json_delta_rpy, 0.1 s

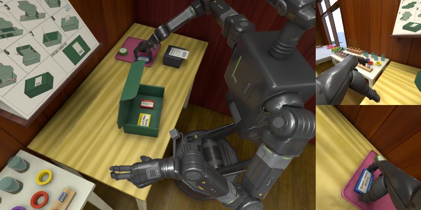R 442 -499 23, 3 -1 -100, 96 -28 3, 77, tips 15 0 124, 24 93 126, 6 92 126, -10 40 66, -21 39 60. L 523 249 202, 54 -43 -72, -82 -44 -35, 96, tips 15 12 123, 24 -106 124, 6 -106 126, -10 -40 66, -21 -39 59. Base. Camera 469 470 852, -8 -58 -81, -100 9 4

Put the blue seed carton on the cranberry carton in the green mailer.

{"right": {"grip": 0.63, "thumb": {"thumb_x": 0.1, "thumb_y": 5.4, "thumb_z": -1.1}, "index": {"index_x": 0.0, "index_y": -3.4, "index_z": 0.0}, "middle": {"middle_x": 0.0, "middle_y": -1.7, "middle_z": -1.0}, "ring": {"ring_x": 0.1, "ring_y": -0.6, "ring_z": -1.3}, "little": {"little_x": 0.0, "little_y": 0.0, "little_z": -1.0}}}
